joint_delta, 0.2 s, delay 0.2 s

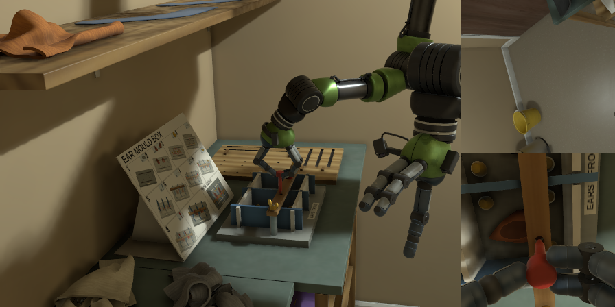R joints -8 5 88 -28 -65 -132, 553 -202 139, -1 2 -100, -82 57 2, 12, tips 0 -15 129, 12 14 130, -12 14 130. L joints 25 29 82 0 -105 0, 684 498 325, 66 30 -69, -63 -29 -72, 126, tips 0 75 145, 12 -74 147, -12 -74 147. Torso joints 809. Base. Camera 1128 1125 690, -30 -90 -31, -94 33 -5

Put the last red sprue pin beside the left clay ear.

R500501478494516511488t500505497i500495498m500496498
